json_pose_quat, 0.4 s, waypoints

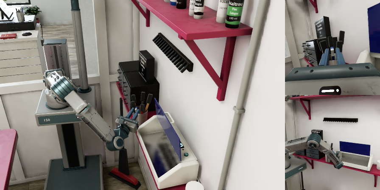R 333 431 140, -79 55 26, 57 82 -4, 19. Camera 1518 269 944, -85 14 -51, 16 99 1
{"arm": {"position": [0.333, 0.431, 0.140], "rotation": [0.762, -0.195, -0.575, -0.224], "gripper": 0.019}}

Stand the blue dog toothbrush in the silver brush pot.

{"arm": {"position": [0.391, 0.406, 0.174], "gripper": 0.071}}
